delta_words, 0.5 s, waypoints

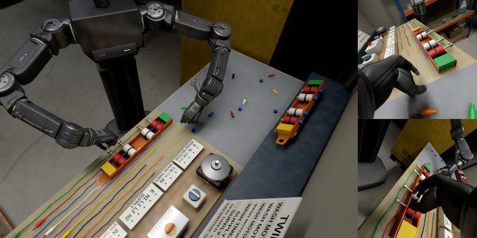R -276 794 477, 7 100 -6, 68 0 73, 22, tips 12 22 105, 20 56 106, 5 56 106, -9 34 55, -18 33 50. L 35 824 638, -23 95 21, 58 -5 82, 18, tips 13 -18 105, 13 -61 106, 5 -36 62, -8 -34 55, -18 -33 50. Base. Camera 1748, 1 79 61, 100 -1 0

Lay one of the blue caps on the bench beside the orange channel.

R right 0 open 1t500500500i500501500m500500500r500500500l501500500 L left 1 down 13 near 5 tipnear 20 ccw 4 tipright 32t500500500i500501500m500500500r500500500l500500500 B500500500
